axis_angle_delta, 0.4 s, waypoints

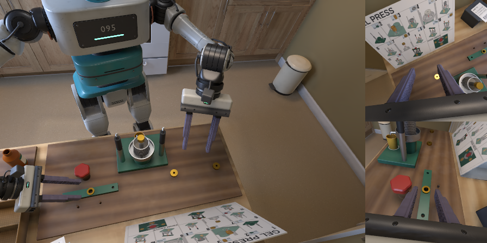R 498 -259 68, 16 77 -62, 98 -21 0, 45. L 605 115 299, 37 -22 -91, -51 -86 0, 58. Base. Camera 840 -124 860, -48 35 -81, 44 89 12

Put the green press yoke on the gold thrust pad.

right position: 0.3 1.5 -4.0; rotation: -0.30 -0.11 -0.95 0.5
left position: 0.0 0.0 0.0
base: 0.0 0.0 0.0
